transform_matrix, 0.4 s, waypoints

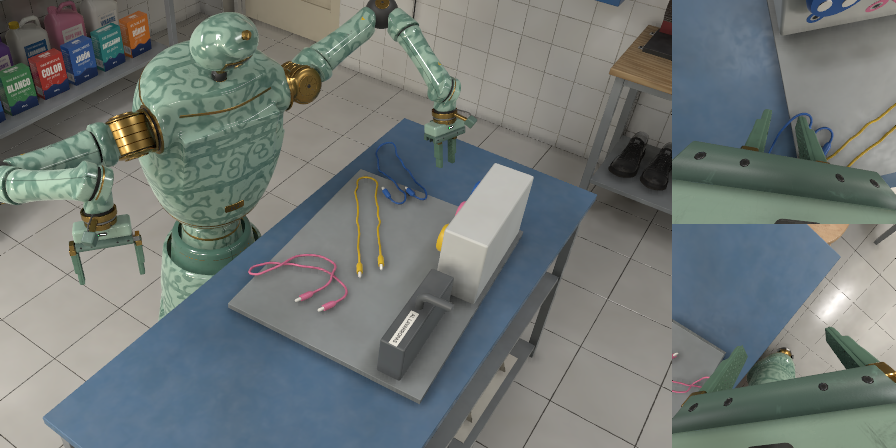R 418 -429 986, 19 -6 -98, -34 -94 -1, 110. L 413 539 892, 25 -2 -97, -1 -100 1, 35. Base. Camera 1523 -708 2057, -59 47 -65, 59 81 4
right matrix: 0.922 -0.337 0.192 0.418 -0.332 -0.941 -0.059 -0.429 0.201 -0.009 -0.980 0.986; gripper: 0.110
left matrix: 0.969 -0.015 0.246 0.413 -0.011 -1.000 -0.016 0.539 0.246 0.013 -0.969 0.892; gripper: 0.035
base: 0.000 0.000 0.000

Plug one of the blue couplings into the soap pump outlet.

right matrix: 0.924 -0.332 0.189 0.418 -0.326 -0.943 -0.059 -0.429 0.198 -0.007 -0.980 0.987
left matrix: 0.916 -0.318 0.244 0.409 -0.302 -0.948 -0.100 0.532 0.263 0.017 -0.965 0.889
